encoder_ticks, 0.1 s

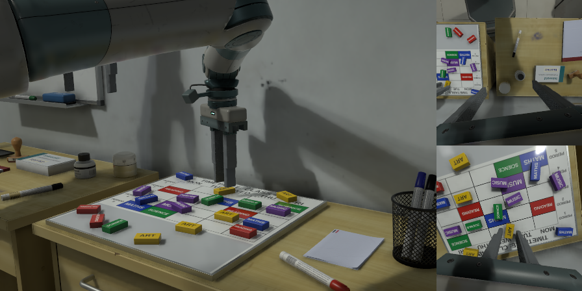R joints 101 30 -118 71 106 -72 69, 736 -260 794, 0 -1 -100, 53 85 -1, 36. L joints 106 17 -94 65 103 -97 49, 723 107 993, 0 0 -100, 0 100 0, 128. Torso joints 577. Base. Camera -201 -762 1107, 86 47 -22, 48 -88 -3
3196,2385,706,2859,3259,1226,2833,36,3254,2245,981,2793,3224,943,2600,128,577,0,0,2048

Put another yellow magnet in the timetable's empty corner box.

3193,2386,706,2859,3258,1228,2833,36,3254,2244,981,2792,3224,943,2600,128,577,0,0,2048
